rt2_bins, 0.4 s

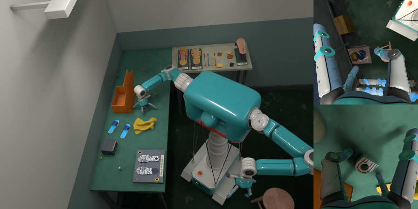R 156 -595 16, 1 0 -100, 86 51 1, 79, tips 0 -46 123, 96 0 108, 0 46 123, -94 0 110. L 360 350 187, 18 4 -98, -35 -93 -10, 56, tips 0 35 123, 96 0 109, 0 -35 123, -93 0 111. Base. Camera 916 466 1598, -41 -49 -77, -64 76 -14

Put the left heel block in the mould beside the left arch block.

0 128 128 126 126 129 128 146 128 138 128 128 128 128 128 117 128 129 128 129 128 128 128 128 128 128 143 128 128 128 128 128 128 128 128 128 128 128 128 128 128 128
